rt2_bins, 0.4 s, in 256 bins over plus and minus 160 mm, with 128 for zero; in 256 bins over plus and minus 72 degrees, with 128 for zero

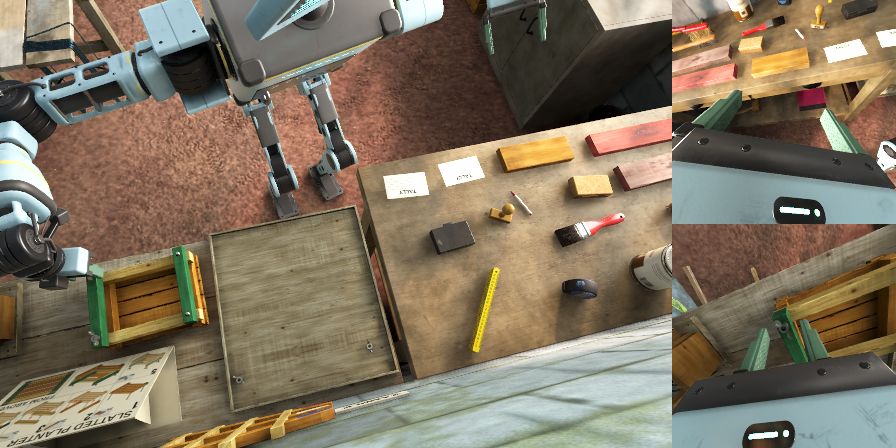R 356 -623 133, -3 0 -100, 34 94 -1, 44. L 255 520 183, 81 -11 -58, -39 -84 -39, 110. Base. Camera 730 -250 964, -28 17 -94, 44 90 3

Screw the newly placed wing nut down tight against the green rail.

0 128 128 128 128 128 133 247 128 128 128 128 128 128 0 128 128 128
